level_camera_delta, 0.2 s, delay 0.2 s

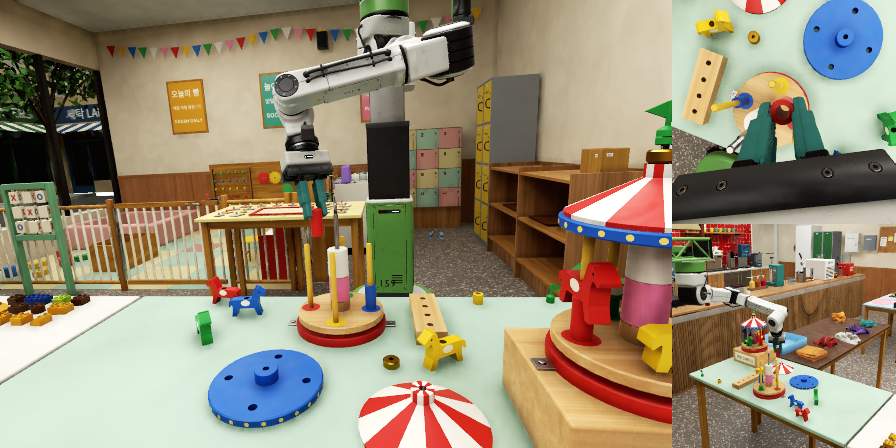R -48 115 712, 15 93 -35, -91 -1 -40, 21. Base. Camera 382, -1 20 98, 100 5 0

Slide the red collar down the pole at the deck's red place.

R469522555500455500479 B500500500
